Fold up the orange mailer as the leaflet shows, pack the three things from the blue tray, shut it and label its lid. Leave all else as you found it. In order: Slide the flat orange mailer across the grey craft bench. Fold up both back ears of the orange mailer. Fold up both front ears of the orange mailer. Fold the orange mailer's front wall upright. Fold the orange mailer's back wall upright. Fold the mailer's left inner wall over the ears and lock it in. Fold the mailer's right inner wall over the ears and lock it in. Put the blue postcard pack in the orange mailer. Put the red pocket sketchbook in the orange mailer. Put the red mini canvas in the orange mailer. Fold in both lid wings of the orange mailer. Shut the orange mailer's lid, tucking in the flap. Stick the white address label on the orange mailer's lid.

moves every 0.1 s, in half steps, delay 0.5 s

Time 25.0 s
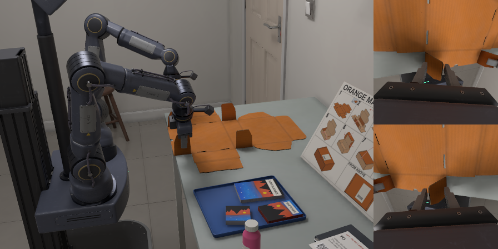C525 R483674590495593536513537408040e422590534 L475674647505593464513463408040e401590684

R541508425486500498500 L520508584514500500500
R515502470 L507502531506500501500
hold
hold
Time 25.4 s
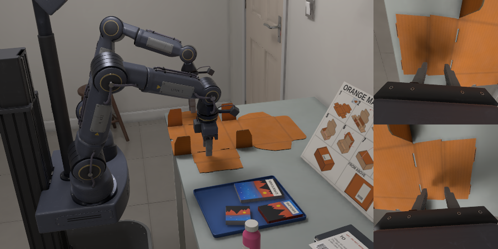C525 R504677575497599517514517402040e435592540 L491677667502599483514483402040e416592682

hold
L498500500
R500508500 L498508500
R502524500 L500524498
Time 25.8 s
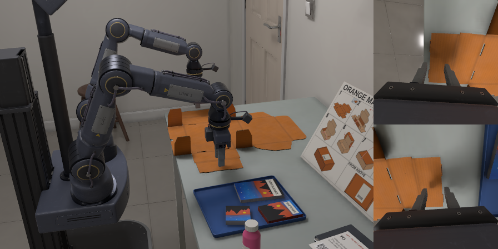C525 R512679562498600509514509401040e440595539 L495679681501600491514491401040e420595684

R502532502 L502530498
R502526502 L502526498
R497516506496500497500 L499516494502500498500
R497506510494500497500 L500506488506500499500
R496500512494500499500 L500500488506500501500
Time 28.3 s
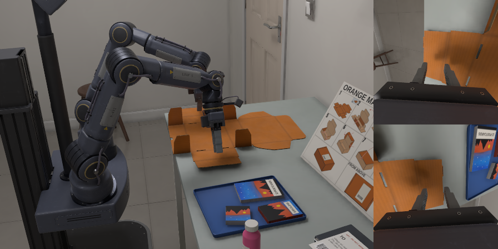C525 R511675570507589456512455411040e444594559 L497675672494589545512545412040e429595665

R504502484542500504500 L498502516460500494500
R501500494 L499498506
hold
L498498500500500500500
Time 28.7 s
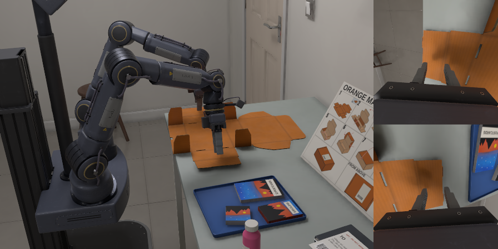C525 R511676569505594465513465407040e443594552 L497675674495594535513535407040e426594671

R500496502498496500540 L498496498498504500540
R506484511498478500500 L504482486490526497540
R515474524498460500500 L511470469481550493540
R520478529498450498500 L512474445481564489540
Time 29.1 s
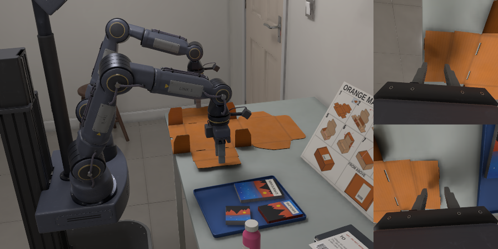C525 R512678563500600502514502401040e440594542 L496677680500600498514498401040e421594682

R524488530498448500500 L511490425486566488536
R526496528498446500500 L509498410488566486500
R528500530500446500500 L510502408486566486500
R526502528500448498500 L510502404486566486500
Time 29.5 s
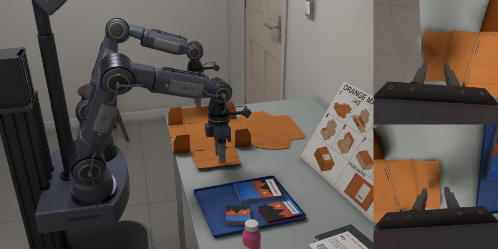C525 R513676564500600501520501402040e441594542 L496676678501600496507496400040e421594682

R526502528500448500500 L513504401488564484500
R526502530500446500500 L515508387489560480500
R526502528500448500500 L516512379489556480500
R526502528500448498500 L515514371487554480500
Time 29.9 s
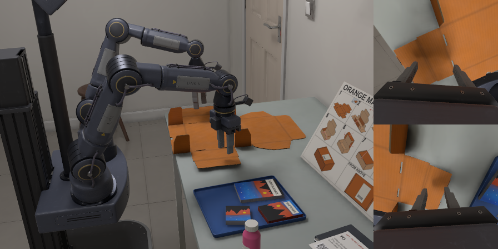C525 R518673570500600500555500416040e446596544 L499673664504598483460486410085e421595683

R528502528500448498500 L517514373487552480500
R528502528500446500500 L517514373487552478500
R526502528500448500500 L515518385489546480500
R526502530500448500500 L507532428492530487500
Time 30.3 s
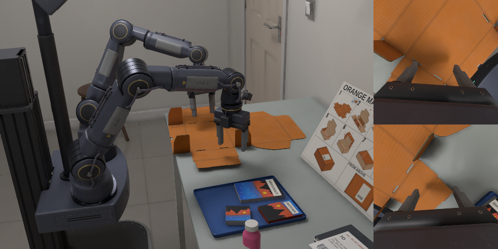C525 R523674576500600500580500439080e453600547 L501674646504596473426485435085e427597682

R524500528500450498500 L502544474
R513500518500470498500 L500540502
R503498507 L497530504
R500500502500498500500 L498528502
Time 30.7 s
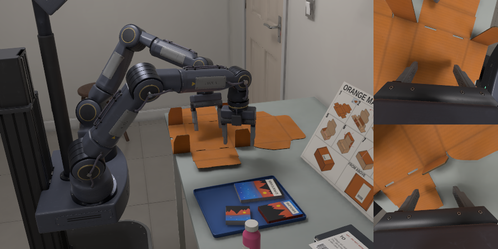C525 R530675582500600500598500479080e459605550 L506677616505592462403495475085e437602676

R500500500
hold
hold
hold
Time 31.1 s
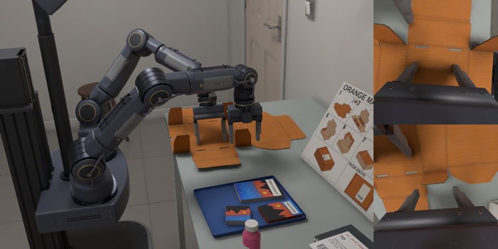C525 R535675588500600500599500511080e464609553 L507684606505590457401500489085e443606674

hold
hold
R500498498
hold
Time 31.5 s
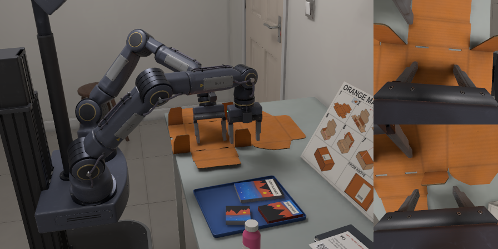C525 R535675588500600500599500512080e465610553 L507684606505590457401500489085e443606674

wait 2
R498498516
R495498534
R494500542
R490500537
R481500521
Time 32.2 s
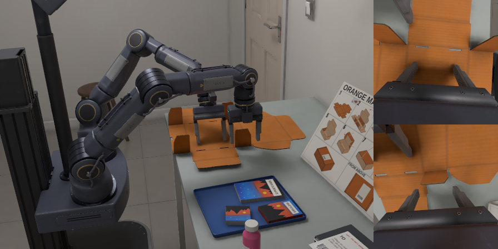C525 R535675588500600500599500512080e465610553 L507684606505590457401500489085e443606674

R473496504
R472488496
R472480496 L498528502
R466476497500500502500
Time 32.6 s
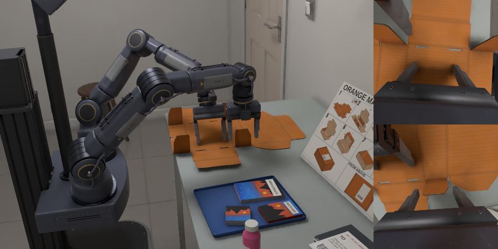C525 R534675593500600500599500512080e465610556 L507684606505590457401500489085e443606674

R458476496
R450482497
R444488498
R442496497
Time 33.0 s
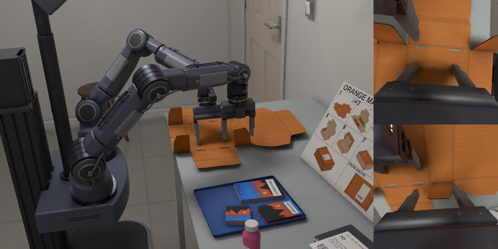C525 R530674596501600500599499512082e463607556 L507684606505590457401500489085e443606674

R442504495
R446514496
R452520499
R460522498
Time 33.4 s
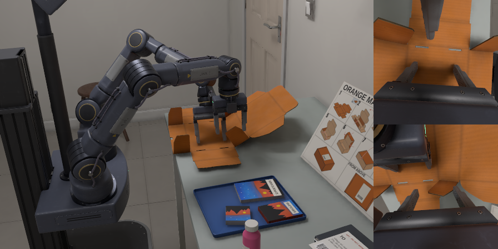C525 R522668595503600501599497512082e457602553 L507684606505590456401500489085e443606674

R472522498
R484518498
R498512500
R522500501
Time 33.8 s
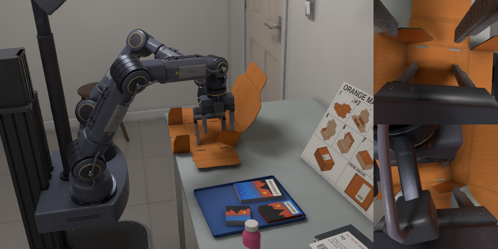C525 R512668595503600500599497512081e449598549 L507684606505590457401500489085e443606674

R544490501
R564478501
R565468497
R530460478
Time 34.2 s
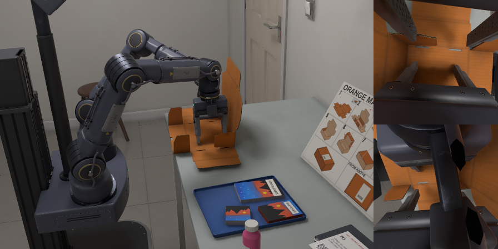C525 R507670595502600500599498512080e446596547 L507684606505590456401500489085e443606674

R484466457
R449490450
R432520456
R422534464
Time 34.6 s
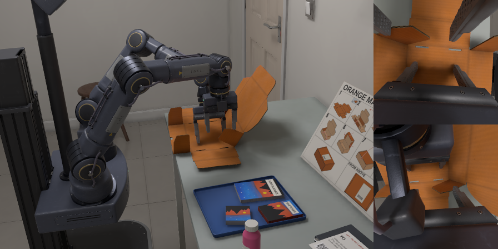C525 R517666595501600500599499512080e451599550 L507684606505590456401500489085e443606674

R419534472
R416532483
R412532491
R412530495
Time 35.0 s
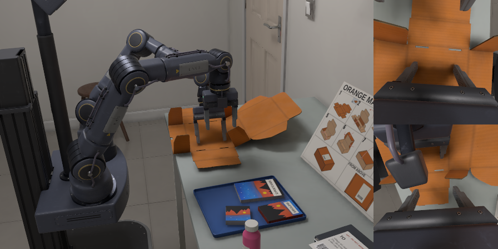C525 R515661588500600500599500512080e448597547 L507684606505590457401500489085e443606674

R417530500
R447520514
R477510531
R494506540
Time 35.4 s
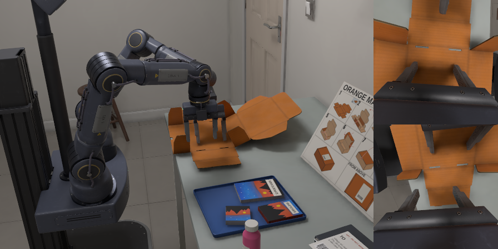C525 R496669582501600500599499512080e435592539 L507684606505590457401500489085e443606674

R500504538
R512502526
R525498512
R528490504
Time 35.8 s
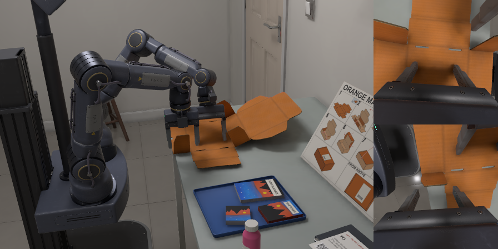C525 R482674583501600500599499512080e425590535 L507684606505590457401500489085e443606674

R526480502
R532476503500504498500
R540476502500510498500
R549480499500520498500
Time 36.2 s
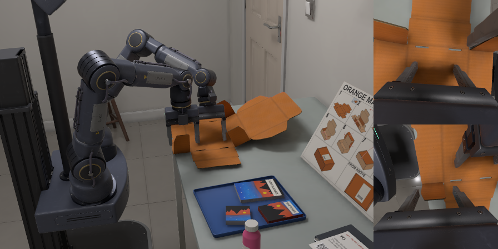C525 R483675590500600500599500512080e429590538 L507684606505590457401500489085e443606674

R553486498500528498500
R555496496501534496500
R555504496501538496500
R551512495499538496500
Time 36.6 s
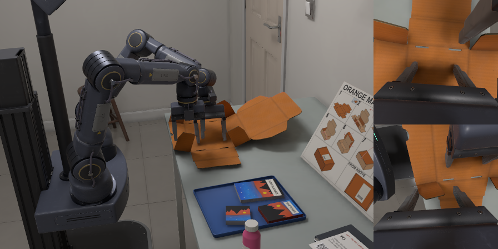C525 R488671591499600500599501510082e433591540 L507684606505590457401500489085e443606674

R547520497499536496500
R538524500499524496500
R532526501501512496500
R520520499
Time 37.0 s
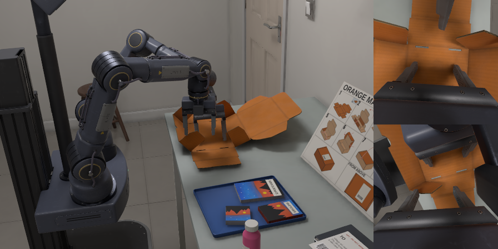C525 R497668591498600500600502493082e438593543 L507684606505590457401500489085e443606674

hold
R500510498
hold
L498524502504498501466
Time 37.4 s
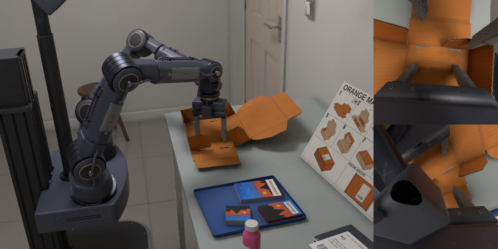C525 R506669590499600500596501471080e444595546 L507684606505590456401500489085e443606674

R498510498 L498500502
R496510497 L497470506
L496438516
L494422525500500500500
L494428529
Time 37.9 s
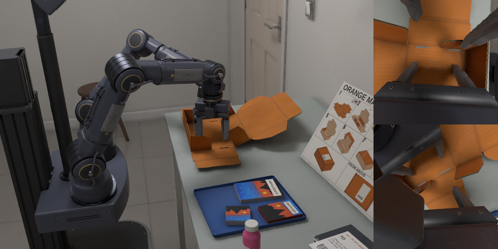C525 R508671591499600501595501469080e446596547 L507684606505590457401500489085e443606674

L490438529502500500500
L461456529518500503500
L433474530536500505500
L416498532544500504500
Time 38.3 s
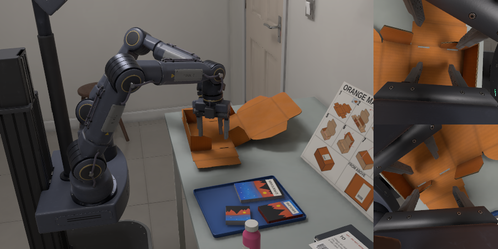C525 R508671591499600501595501469080e445596547 L507676608505591458401500488055e441604674

L418520532544500504500
L448548521528500504500
L481568507
L504578503
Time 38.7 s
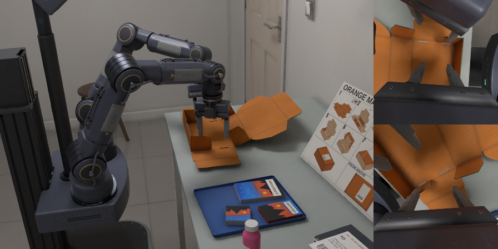C525 R508671591499600501595501469080e445596546 L501664615504594466401500488051e434599676

L512572502
L514566502
R496504497 L510556501
R496472497 L506534501
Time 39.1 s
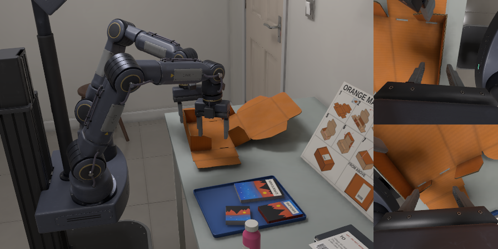C525 R508671590499600501595501469080e445596547 L488668620502599489401500488051e426594672

R506440501 L502528500
R542444516498498498500
R578470532498494500500
R595492538500492500500
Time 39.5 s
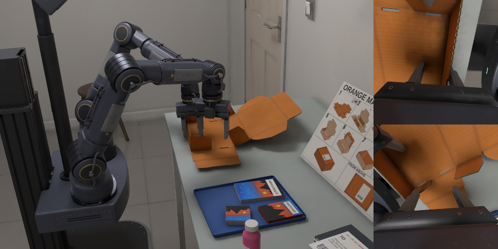C525 R508671590499600501595501469080e445596547 L491685620501599489401500488050e432597671

R591492538500494500500
R557496523
R523500509
hold
